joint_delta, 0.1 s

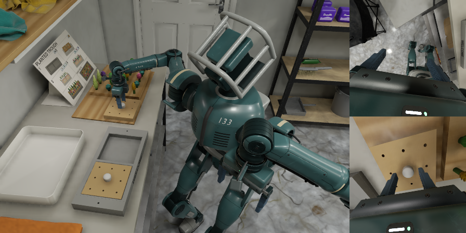R joints 98 134 -97 116 -95 92 -145, 130 -576 66, 0 0 -100, -80 -60 0, 56. L joints 138 59 -95 112 -52 114 -120, 320 260 352, 0 0 -100, 0 -100 0, 110. Torso joints 364. Base. Camera 727 416 960, -54 -53 -66, -71 70 2

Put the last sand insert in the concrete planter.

R500505472502484468500500 B500500500
